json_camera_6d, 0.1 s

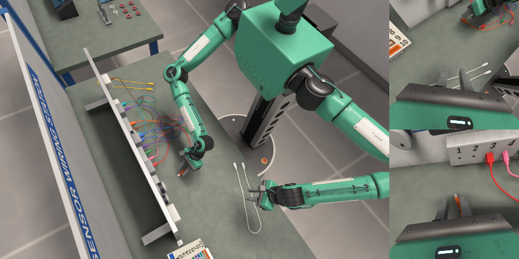R -60 207 1203, -49 68 55, -57 -73 38, 28. L 237 281 1032, -57 20 80, 37 -81 46, 27. Base. Camera 1216, 3 -48 -88
{"right": {"position": [-0.060, 0.207, 1.203], "rotation": [-0.655, 0.128, -0.745, -0.574, -0.726, 0.380], "gripper": 0.028}, "left": {"position": [0.237, 0.281, 1.032], "rotation": [-0.735, -0.556, -0.387, 0.368, -0.807, 0.461], "gripper": 0.027}, "base": [0.000, 0.000, 0.000]}

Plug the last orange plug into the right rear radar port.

{"right": {"position": [-0.058, 0.204, 1.204], "rotation": [-0.643, 0.145, -0.752, -0.595, -0.713, 0.371], "gripper": 0.028}, "left": {"position": [0.237, 0.282, 1.032], "rotation": [-0.736, -0.556, -0.387, 0.368, -0.808, 0.461], "gripper": 0.027}, "base": [0.000, 0.000, 0.000]}
